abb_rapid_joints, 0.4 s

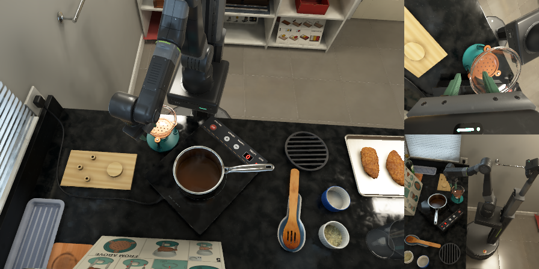R joints 4 26 86 4 79 105, 466 -81 153, -20 8 -98, -92 33 21, 50. Torso joints 478. Base. Camera 868 199 1010, -45 -9 -89, -24 97 3
MoveAbsJ [4.1,25.8,86.5,3.5,79.5,104.8], vmax, fine, tool0;
g_MoveTo 50.3;
Set_torso [478.4];
Set_base [0.0,0.0,0.0];

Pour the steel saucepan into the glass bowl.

MoveAbsJ [4.2,25.0,83.9,3.5,82.8,104.9], vmax, fine, tool0;
Set_base [0.1,0.2,0.0];
